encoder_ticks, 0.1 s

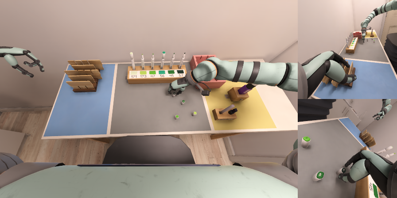R joints 66 65 -81 112 -96 43 133, 406 -132 38, 0 0 -100, 7 100 0, 14, tips 13 20 105, 13 58 105, 6 36 62. L joints 98 94 -120 75 -42 94 87, 408 438 205, -44 -36 -82, -64 76 1, 15, tips 13 -20 104, 13 -59 105, 6 -36 62. Torso joints 248. Base. Head 0 57. Camera 123 1 552, 43 0 -90, 0 -100 0
2797,2782,1131,3319,959,2533,3560,14,13,20,105,13,58,105,6,36,62,3168,3119,685,2901,1572,3121,3037,15,13,-20,104,13,-59,105,6,-36,62,248,0,0,2048,2048,2699

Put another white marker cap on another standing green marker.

2786,2773,1127,3310,945,2520,3576,6,13,26,105,13,52,105,6,36,62,3168,3120,685,2902,1571,3121,3037,16,13,-20,104,13,-59,106,6,-37,62,248,0,0,2048,2048,2699
